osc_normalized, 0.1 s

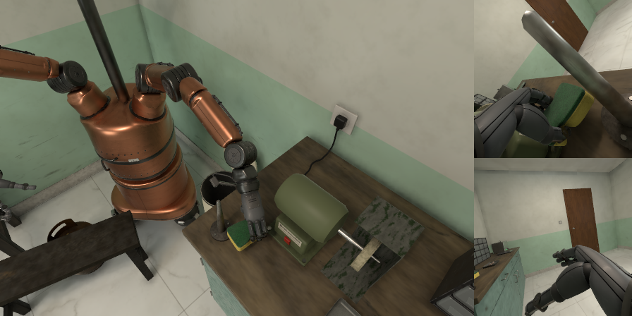R 603 -34 1004, 8 92 -38, 96 3 28, 81, tips 13 -10 103, 18 89 104, 3 90 105, -11 90 102. L 614 582 904, 18 5 -98, -92 -33 -18, 41, tips 13 -14 104, 18 -68 106, 3 -68 105, -11 -67 102. Camera 978 575 1626, -66 -5 -75, -5 100 -2

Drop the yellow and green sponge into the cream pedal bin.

[0.000, 0.000, 0.000, 0.000, 0.000, 0.000, -1.00, 0.000, 0.000, 0.000, 0.000, 0.000, 0.000, 0.000, 0.000, 0.000, 0.000, 0.000, 0.000, -0.020, -0.001, 0.092, 0.000, 0.000, 0.000, 0.42, 0.000, 0.000, 0.000, -0.006, 0.009, 0.001, 0.000, 0.000, 0.000, 0.000, 0.017, 0.001]
